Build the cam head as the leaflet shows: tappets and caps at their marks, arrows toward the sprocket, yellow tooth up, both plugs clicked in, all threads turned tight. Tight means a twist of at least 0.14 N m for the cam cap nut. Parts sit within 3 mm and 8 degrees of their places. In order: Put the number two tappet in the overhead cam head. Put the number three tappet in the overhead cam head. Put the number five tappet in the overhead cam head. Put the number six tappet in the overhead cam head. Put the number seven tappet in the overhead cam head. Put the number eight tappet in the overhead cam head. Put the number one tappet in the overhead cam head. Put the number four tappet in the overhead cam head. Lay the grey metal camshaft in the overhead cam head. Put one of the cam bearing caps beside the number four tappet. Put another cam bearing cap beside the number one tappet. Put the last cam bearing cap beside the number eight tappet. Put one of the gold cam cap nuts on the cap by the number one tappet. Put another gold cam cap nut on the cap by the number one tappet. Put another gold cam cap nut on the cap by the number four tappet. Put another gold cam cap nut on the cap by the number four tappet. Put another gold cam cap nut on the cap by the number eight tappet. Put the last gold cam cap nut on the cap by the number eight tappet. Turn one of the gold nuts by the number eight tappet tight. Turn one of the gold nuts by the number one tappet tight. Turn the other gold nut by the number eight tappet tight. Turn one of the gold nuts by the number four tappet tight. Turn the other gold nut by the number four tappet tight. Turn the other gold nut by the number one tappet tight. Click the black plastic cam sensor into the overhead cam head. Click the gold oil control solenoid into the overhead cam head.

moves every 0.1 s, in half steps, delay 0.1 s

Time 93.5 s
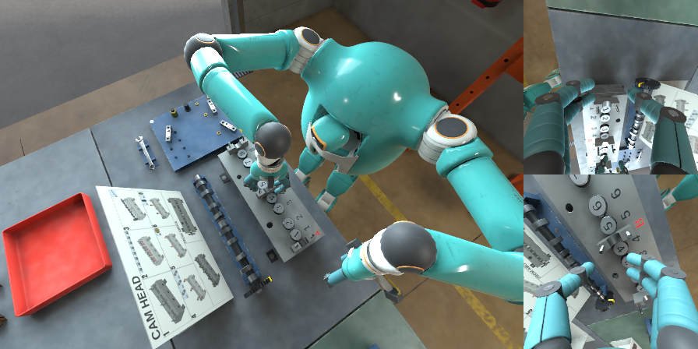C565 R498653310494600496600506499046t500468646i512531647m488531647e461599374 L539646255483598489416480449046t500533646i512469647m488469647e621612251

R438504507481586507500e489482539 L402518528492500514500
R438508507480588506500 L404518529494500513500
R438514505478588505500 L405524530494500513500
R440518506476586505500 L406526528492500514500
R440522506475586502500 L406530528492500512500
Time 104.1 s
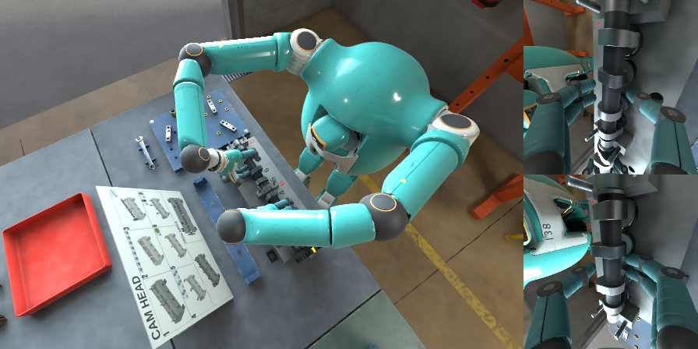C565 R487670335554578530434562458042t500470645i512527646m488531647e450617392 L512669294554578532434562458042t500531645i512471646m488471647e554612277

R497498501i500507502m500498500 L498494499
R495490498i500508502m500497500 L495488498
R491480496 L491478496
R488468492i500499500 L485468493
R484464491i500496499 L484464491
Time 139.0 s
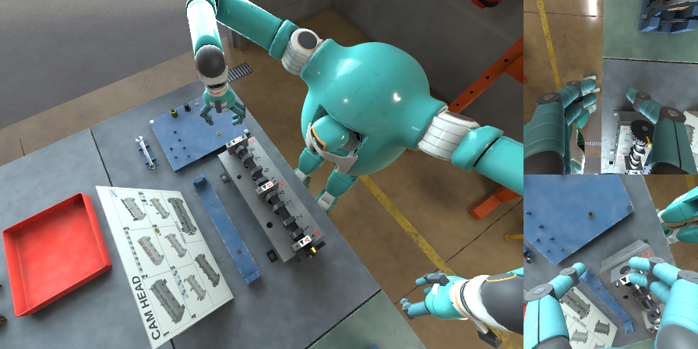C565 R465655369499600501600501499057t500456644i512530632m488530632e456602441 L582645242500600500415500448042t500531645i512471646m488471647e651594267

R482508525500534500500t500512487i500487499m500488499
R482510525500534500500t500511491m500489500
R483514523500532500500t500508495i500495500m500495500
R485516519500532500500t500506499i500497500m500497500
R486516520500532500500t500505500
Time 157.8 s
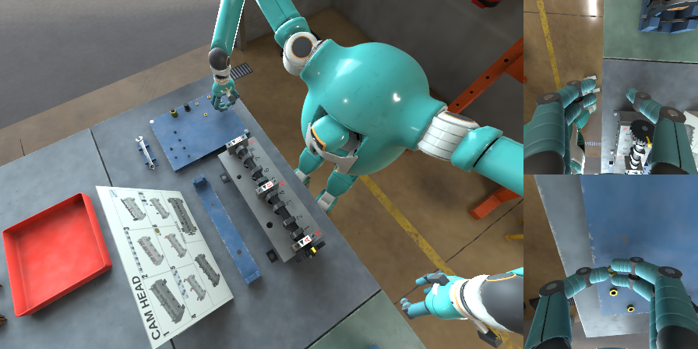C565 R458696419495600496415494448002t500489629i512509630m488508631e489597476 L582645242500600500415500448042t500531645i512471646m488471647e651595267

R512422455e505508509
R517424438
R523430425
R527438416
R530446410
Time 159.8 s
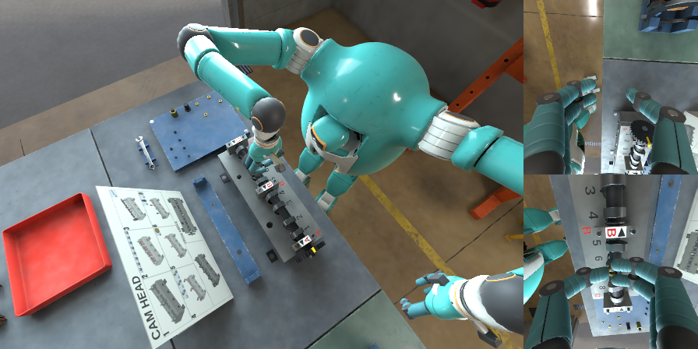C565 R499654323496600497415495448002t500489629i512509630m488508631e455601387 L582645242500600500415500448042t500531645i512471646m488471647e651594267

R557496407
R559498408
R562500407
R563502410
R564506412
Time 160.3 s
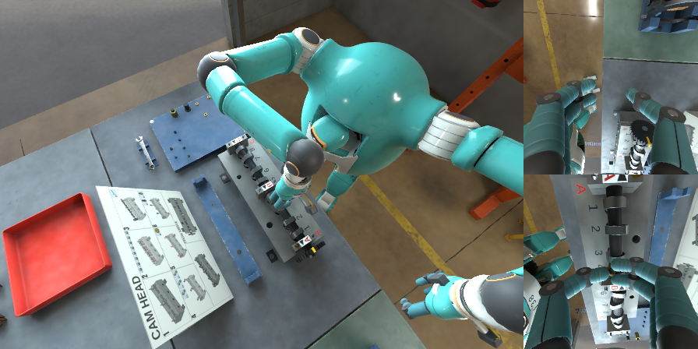C565 R516653297496600498415496448002t500489629i512509630m488508631e471600360 L582645242500600500415500448042t500531645i512471646m488471647e651594267

R564510417e581504433
R560516426
R546524446
R527532468
R511528485
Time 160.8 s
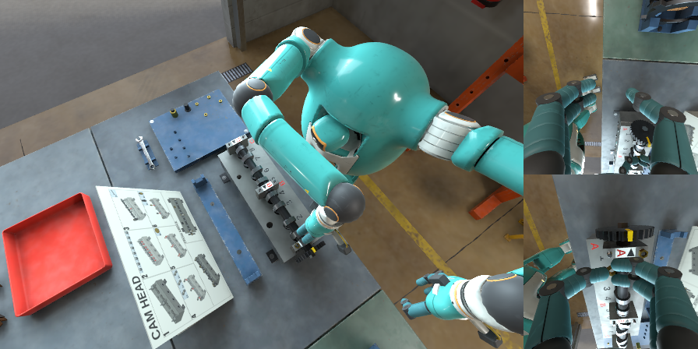C565 R531658279496600498415496448002t500489629i512509630m488508631e491603343 L582645242500600500415500448042t500531645i512471646m488471647e651594267

R502520496
R500512500
hold
hold
hold
R499506502
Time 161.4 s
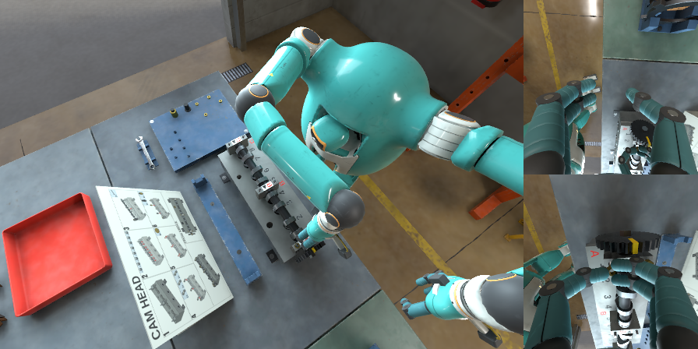C565 R532662277496600497415495448002t500489629i512509630m488508631e493606341 L582645242500600500415500448042t500531645i512471646m488471647e651594267

R498512504500502500500
R499512502500510500500
R500510500500520500500
R500510500500540500500
R500508500500556500500
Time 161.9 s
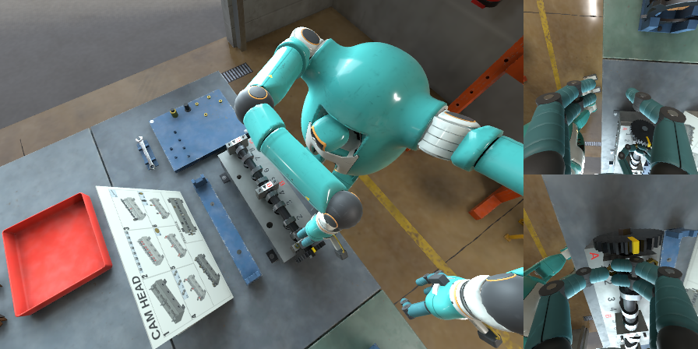C565 R532665278496600497409495458002t500489629i512509630m488508631e492607341 L582645242500600500415500448042t500531645i512471646m488471647e651594267

R500504500500540500500e507492499
hold
hold
hold
Rt500505497i500496498m500496497
Rt500501499i500500499m500501498
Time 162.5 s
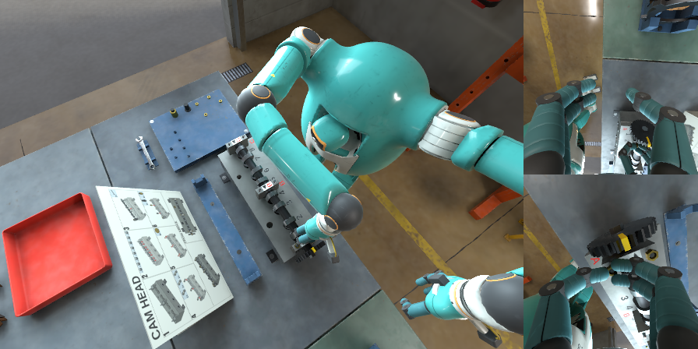C565 R532665278496600498402495481002t500489629i512509630m488508631e493606341 L582645242500600500415500448042t500531645i512471646m488471647e651594267

Rt500496500i500505500m500506499
Rt500494501i500507501m500507500
Rt500494501i500507501m500507501
Rt500497501m500504501
Ri500501500
R500500500
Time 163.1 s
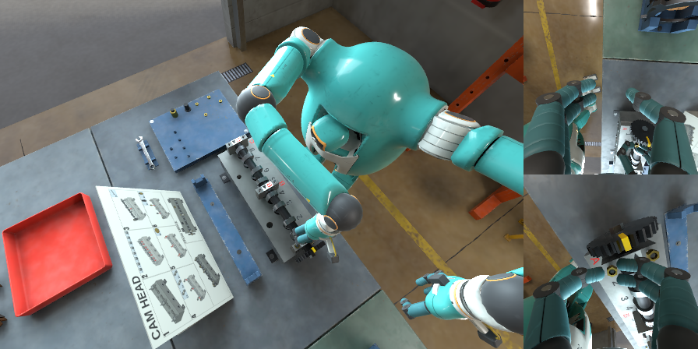C565 R532665278496600498402495480016t500483630i512516631m488516631e493606341 L582645242500600500415500448042t500531645i512471646m488471647e651594267

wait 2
R500492500
R500478500
R490472513
R476478533502498501500
R462484555502494501500
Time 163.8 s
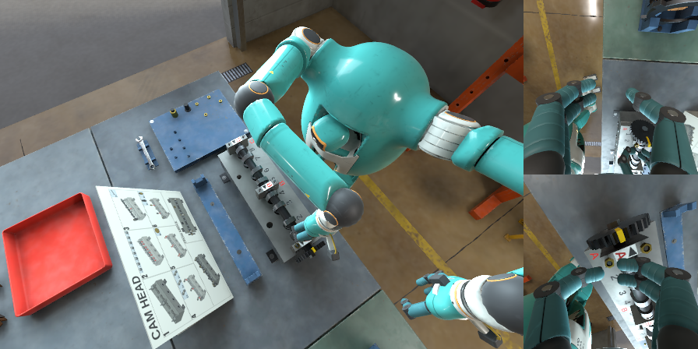C565 R531661280495600498402495480016t500483630i512516631m488516631e492604342 L582645242500600500415500448042t500531645i512471646m488471647e651594267

R449488574501492498500
R441490583501492498500
R439492587503492499500e423488573
R438492588503492499500e430488578
R439494587503490499500e434496582
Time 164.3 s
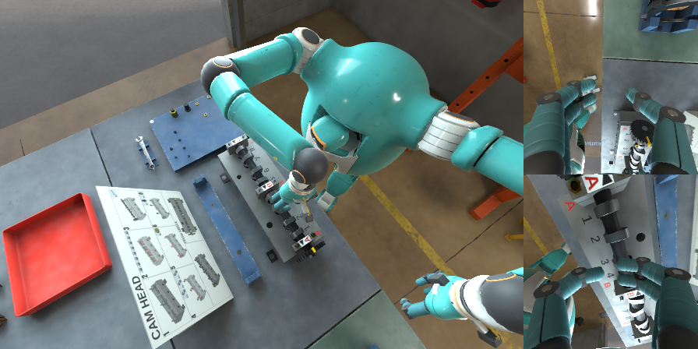C565 R515658301496600498404495473016t500483630i512516631m488516631e473601358 L582645242500600500415500448042t500531645i512471646m488471647e651594267

R439496587503490499500e442500586
R438498588503492499500e445502592
R439498587503492499500e453504595
R439500587503492499500e459506600
R439502587503492499500e466506605
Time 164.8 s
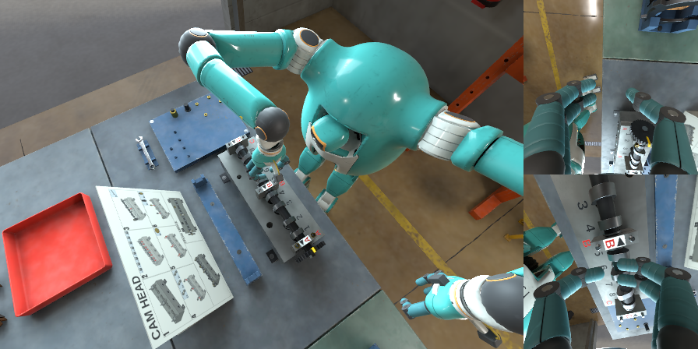C565 R498657325497600498407496465016t500483630i512516631m488516631e456601383 L582645242500600500415500448042t500531645i512471646m488471647e651594267

R439504587503492499500e473508608
R439504587501492498500e484506613
R439506587501492498500
R440508585503490499500
R440508585503490499500
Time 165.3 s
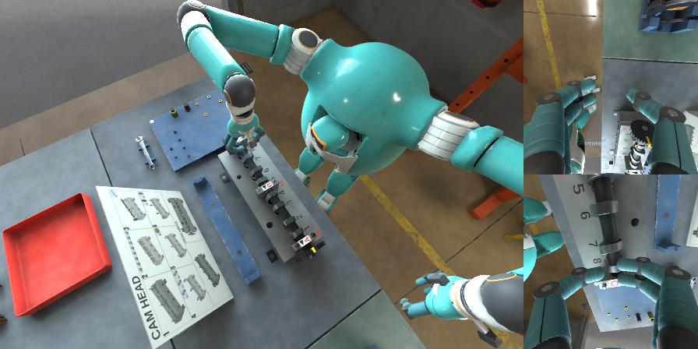C565 R481658349498600498410497457016t500483630i512516631m488516631e450603414 L582645242500600500415500448042t500531645i512471646m488471647e651594267

R440512585503492499500
R439514587500492500500
R439516587500492500500
R440518585503492499500
R441522583503492499500
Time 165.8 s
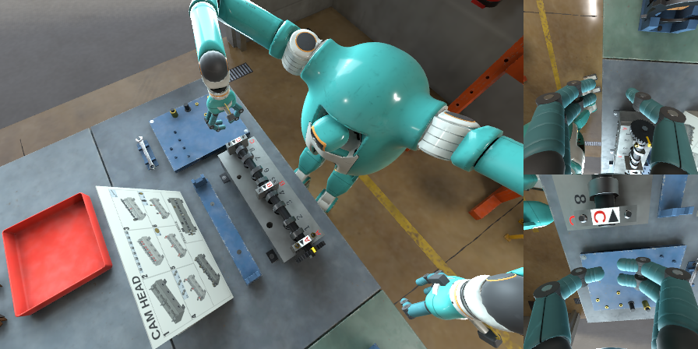C565 R464662373499600499413498450016t500483630i512516631m488516631e458604445 L582645242500600500415500448042t500531645i512471646m488471647e651595267

R441526581500490500500
R441530581500490500500
R443534582501492498500
R444542580501492498500
R447550575500492500500
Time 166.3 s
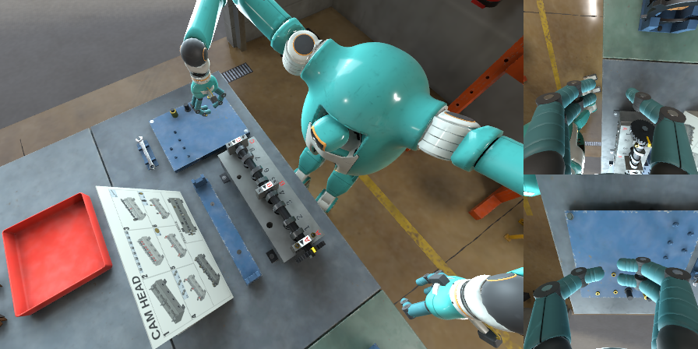C565 R450669393500600499417500444016t500483630i512516631m488516631e472601464 L582645242500600500415500448042t500531645i512471646m488471647e651595267

R452560568500492500500e520502520
R458568560500490500500
R467570544502492501500
R481572529502494501500
R492556514499494502500
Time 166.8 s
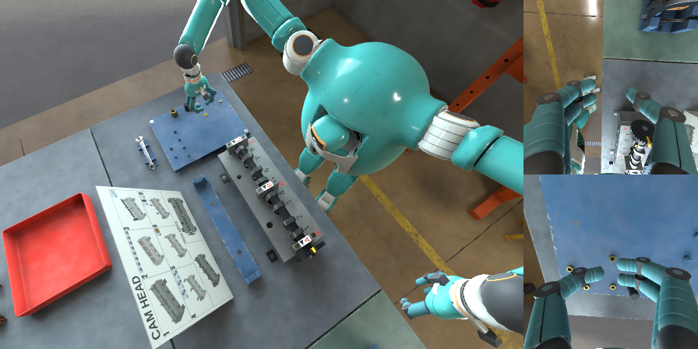C565 R436688411501600500422501437016t500483630i512516631m488516631e476601468 L582645242500600500415500448042t500531645i512471646m488471647e651594267

R497534507
R499516502
R500506500
hold
hold
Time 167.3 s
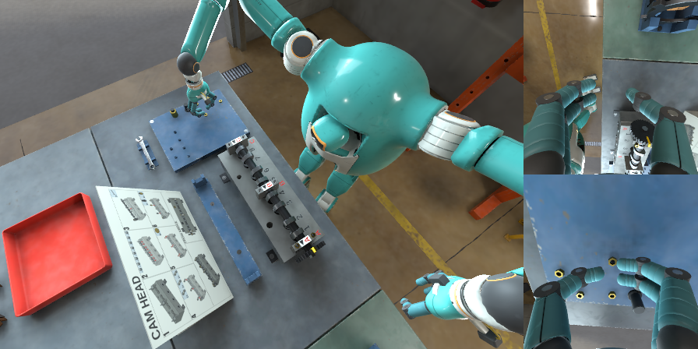C565 R436695412500600499424500435016t500483630i512516631m488516631e474602467 L582645242500600500415500448042t500531645i512471646m488471647e651594267

R500512500497500503500
R500524500494500508500
R500526500495500506500
R501522498497500503500
R500520500
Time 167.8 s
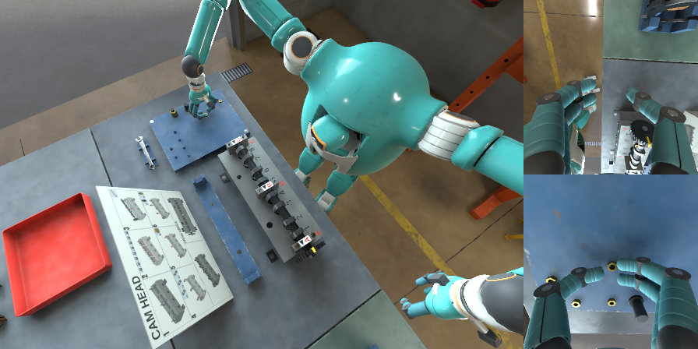C565 R435700412496600496424495435016t500483630i512516631m488516631e474602467 L582645242500600500415500448042t500531645i512471646m488471647e651594267

R500516500
hold
hold
hold
Rt500504500i500496500m500496500
Rt500505500i500495500m500495500
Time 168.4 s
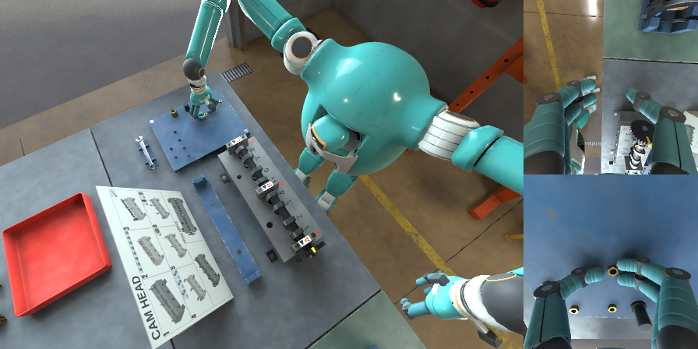C565 R436702412496600496424495435015t500484629i512516631m488516631e473603467 L582645242500600500415500448042t500531645i512471646m488471647e651594267

Ri500495500m500495500
Rt500503501i500495500m500495500
Rt500503501i500495500m500495500
Rt500498501i500495500m500495500
Rt500499500i500497499m500497499
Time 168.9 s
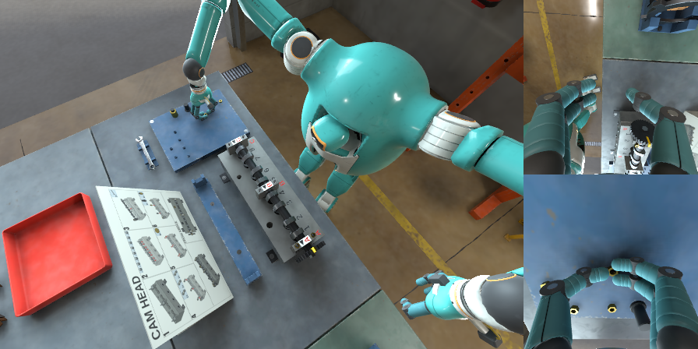C565 R436702412496600496424494435003t500489629i512509631m488509631e473603466 L582645242500600500415500448042t500531645i512471646m488471647e651594267

R500504500t500501499i500498498
Rt500505498i500497498m500497498
Rt500507497i500496497m500496497
Rt500506497
Rt500506497i500495497m500495497
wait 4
R500500500
R500492500
R501480498
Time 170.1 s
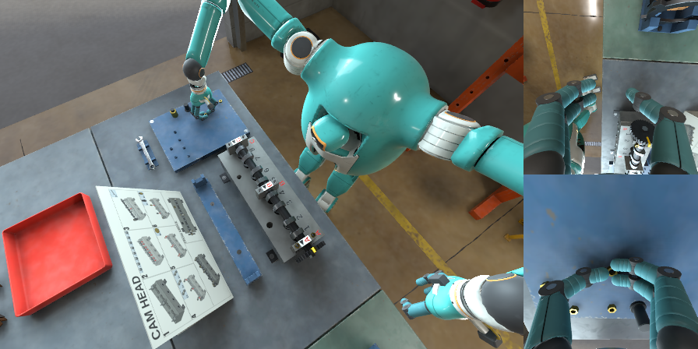C565 R436702412496600496424494435002t500489629i512508631m488508631e473603466 L582645242500600500415500448042t500531645i512471646m488471647e651594267

R503464493
R507450484
R520440465
R532432444
R540434430
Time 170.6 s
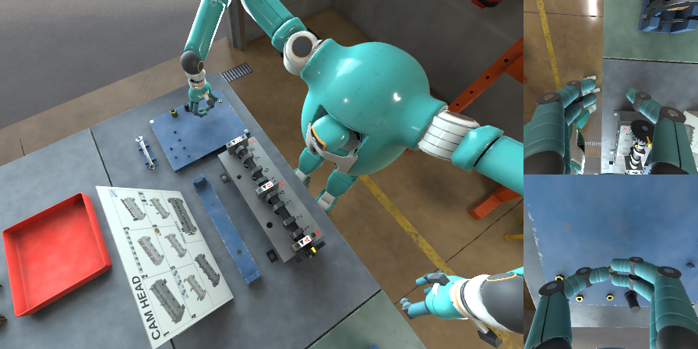C565 R438691408496600496424494435002t500489629i512508631m488508631e476601468 L582645242500600500415500448042t500531645i512471646m488471647e651594267

R543440423
R545444419
R548448418
R549452417
R549456415
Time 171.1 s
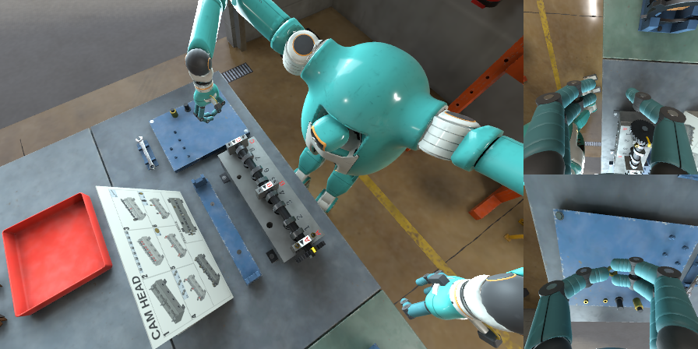C565 R450675387496600496424494435002t500489629i512508631m488508631e468603461 L582645242500600500415500448042t500531645i512471646m488471647e651594267

R548458412500498500500e449506422
R548460412
R551462411
R550466413
R551468411
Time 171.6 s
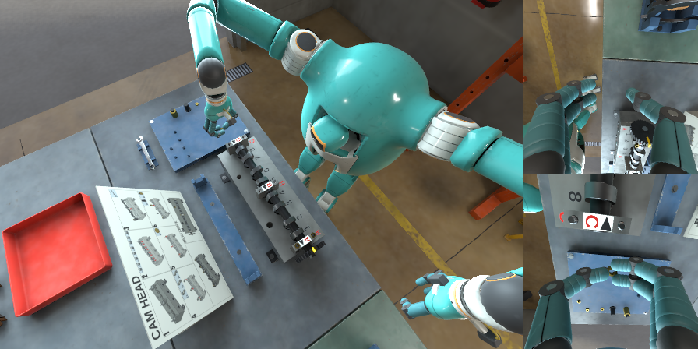C565 R464663363496600496425494435002t500489629i512508631m488508631e455604439 L582645242500600500415500448042t500531645i512471646m488471647e651595267

R552470409
R553474407e490490386
R552478409500500500500e502482389
R554482410e511484389
R555488408
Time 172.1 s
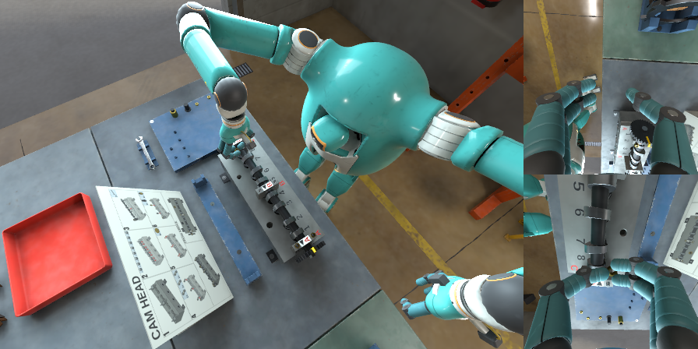C565 R479655338496600496425495435002t500489629i512508631m488508631e451602409 L582645242500600500415500448042t500531645i512471646m488471647e651594267

R553496407
R551508411
R540526430500498500500
R528538453
R513536477
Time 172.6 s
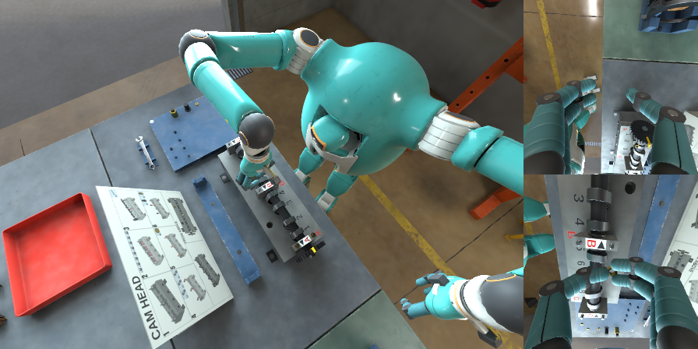C565 R493656315497600497425496434002t500489629i512508631m488508631e457602381 L582645242500600500415500448042t500531645i512471646m488471647e651594267

R505526494
hold
R500504500
hold
hold
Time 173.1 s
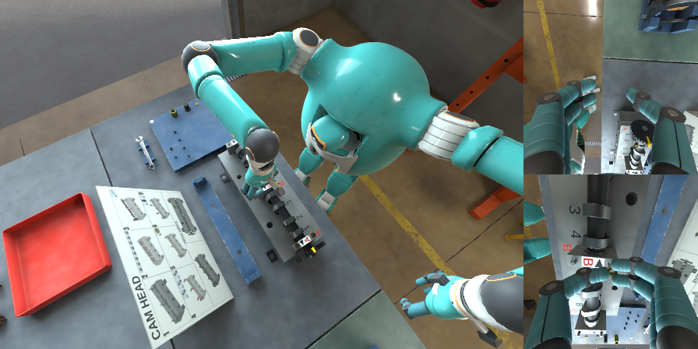C565 R495662312497600497425495434002t500489629i512508631m488508631e457605377 L582645242500600500415500448042t500531645i512471646m488471647e651594267

R501506503498500499500
R501512503498502499500
R499512502500510500500
R500510500500520500500
R501510498499540502500
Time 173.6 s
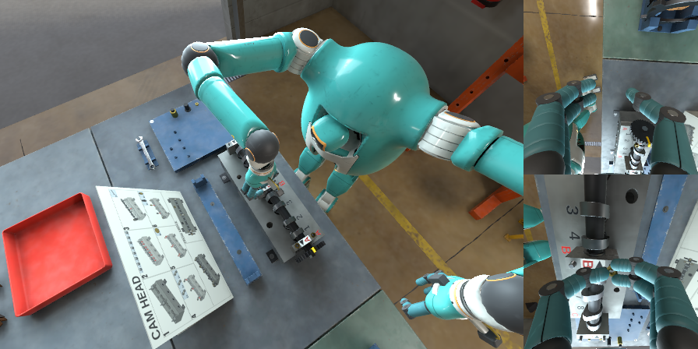C565 R495664312497600496422495438002t500489629i512508631m488508631e457606378 L582645242500600500415500448042t500531645i512471646m488471647e651594267

R501508498499556502500e505490494
R500504500500540500500e504490495
hold
hold
Rt500504498i500496498m500496498
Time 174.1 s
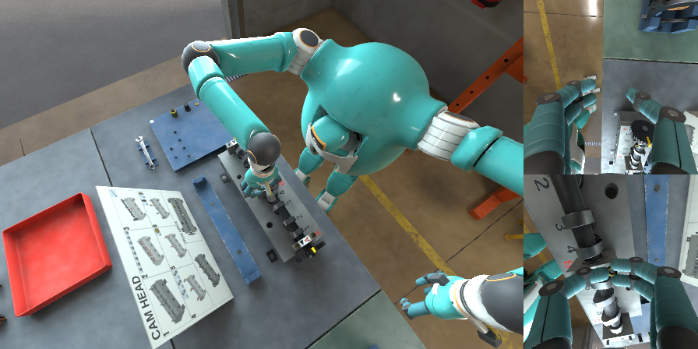C565 R495665312496600497407495464002t500489629i512508631m488508631e458605377 L582645242500600500415500448042t500531645i512471646m488471647e651595267

Rt500501499i500499499m500499499
Rt500499500i500501500m500501500
Rt500498500i500502500m500502500
Rt500496500i500504500m500504500
Rt500495500i500505500m500505500
Ri500507500m500506500
Ri500505500m500504500
Rt500500501i500502500
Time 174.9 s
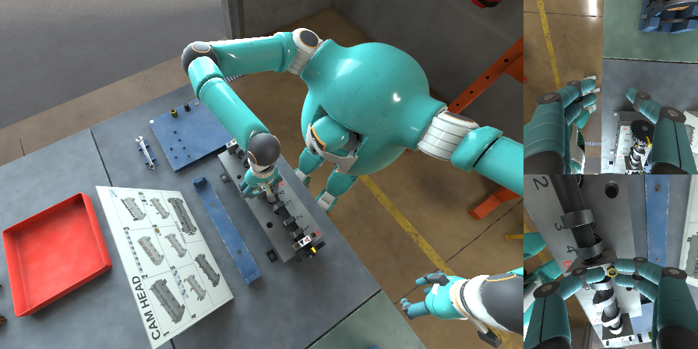C565 R495665312496600497407495464013t500484629i512514630m488514630e458605377 L582645242500600500415500448042t500531645i512471646m488471647e651595267

hold
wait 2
R500496500
R500482500
R498468504
R492460523
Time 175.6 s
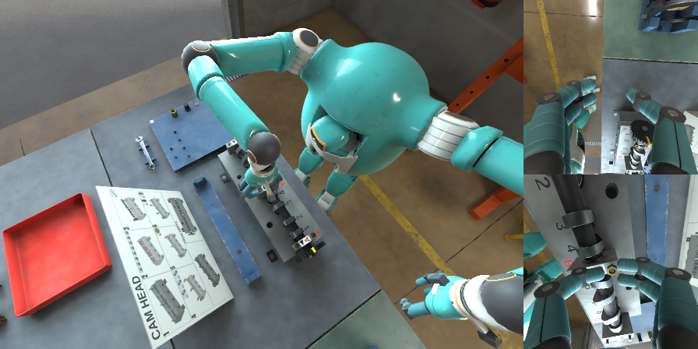C565 R495664312496600497407495463015t500484630i512516630m488516630e458604377 L582645242500600500415500448042t500531645i512471646m488471647e651595267

R483458543
R472470571501500498500
R467488593501498498500
R463500602
R462508604503498499500e482502613
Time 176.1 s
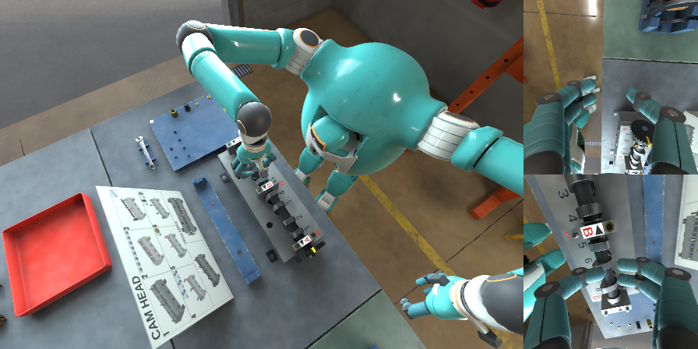C565 R489655327496600497407495463015t500484630i512516630m488516630e453601393 L582645242500600500415500448042t500531645i512471646m488471647e651595267

R462514604e491502617
R463518602e501504619
R463522602502498496500
R464522600
R464528600
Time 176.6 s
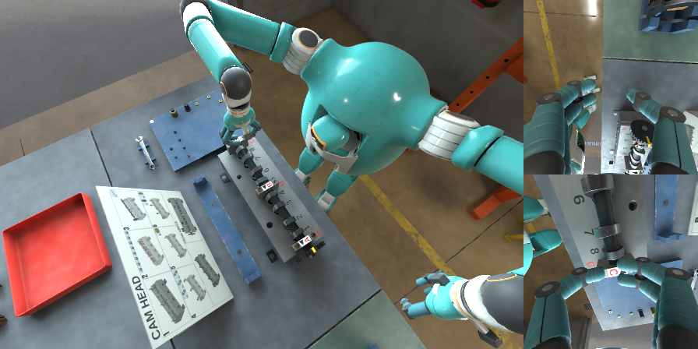C565 R479659355497600497408496461015t500484630i512516630m488516630e452602426 L582645242500600500415500448042t500531645i512471646m488471647e651594267

R464528600503498499500
R465530598
R464532600
R465534598501498498500
R463536597
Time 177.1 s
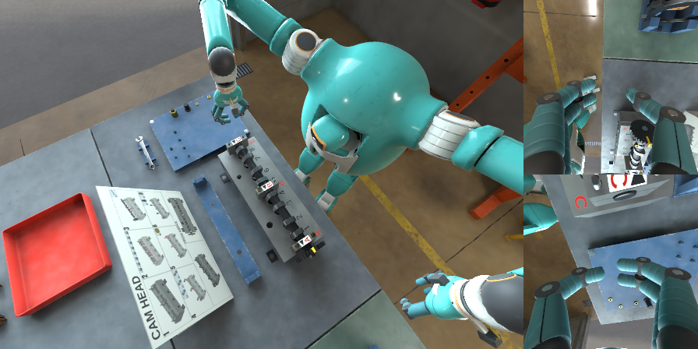C565 R468668383498600498408498460015t500484630i512516630m488516630e466602458 L582645242500600500415500448042t500531645i512471646m488471647e651594267

R465538596e581492569
R465540596500498500500e576494556
R464542594e568492544
R465544592500498500500e557490530
R468554591e544492520
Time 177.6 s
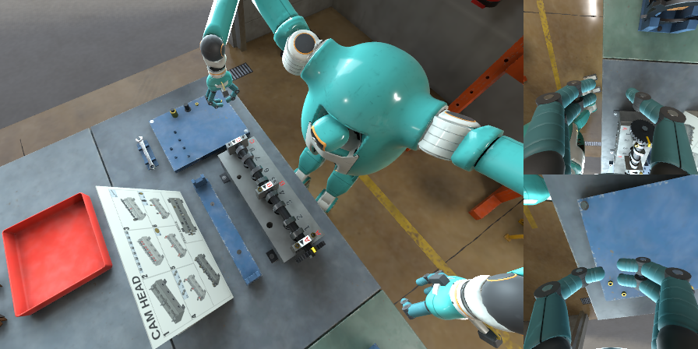C565 R458678409499600498409498459015t500484630i512516630m488516630e487599476 L582645242500600500415500448042t500531645i512471646m488471647e651594267

R468556584503498499500e530494511
R475552565e512496503
R484548545e498500499
R491532525
R496520509
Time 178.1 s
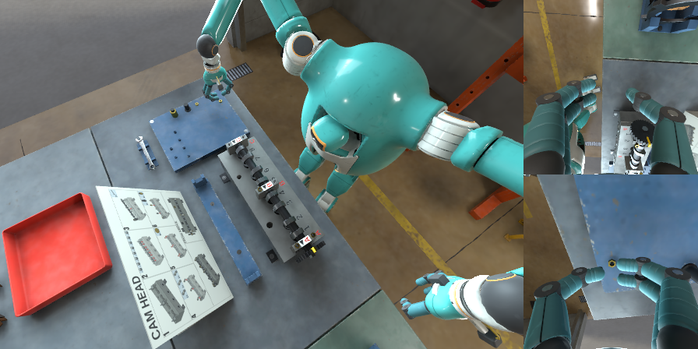C565 R451693429500600499409500457015t500484630i512516630m488516630e494598479 L582645242500600500415500448042t500531645i512471646m488471647e651595267

R499508502
R500502500500500500500
hold
hold
R500512500498500505500
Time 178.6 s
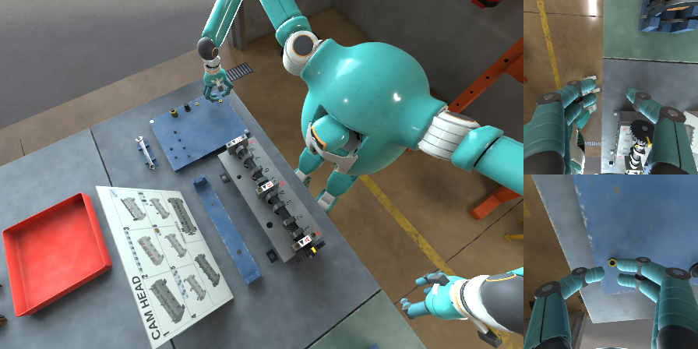C565 R450696431500600499410500457015t500484630i512516630m488516630e493598479 L582645242500600500415500448042t500531645i512471646m488471647e651594267

R500524500495500511500
R502524501496500509500
R502522501
R500520500
R500516500
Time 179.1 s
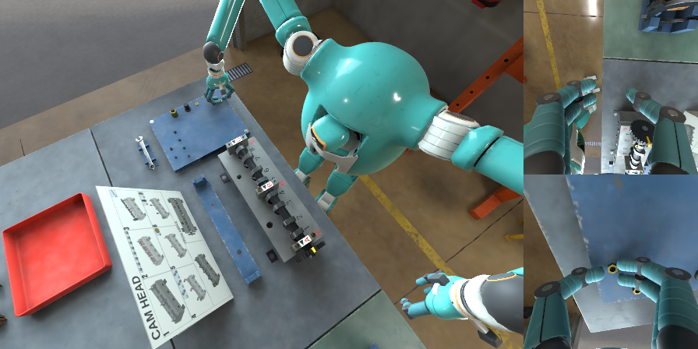C565 R450701431495600497410494457015t500484630i512516630m488516630e492598479 L582645242500600500415500448042t500531645i512471646m488471647e651594267

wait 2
R498502499t500499501
hold
Rt500504501i500496500m500496500
Ri500495500m500495500
Ri500495500m500495500
Rt500503500i500495500m500495500
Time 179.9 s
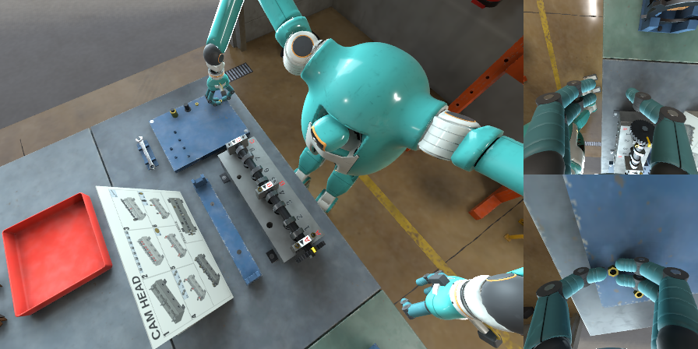C565 R450702431495600497410494457009t500487629i512513630m488513631e491598478 L582645242500600500415500448042t500531645i512471646m488471647e651594267

Ri500495500m500495500
Rt500498501i500495500m500498500
Ri500495500m500501500
Rt500501499i500499499m500498499
Rt500505498i500499498m500496498
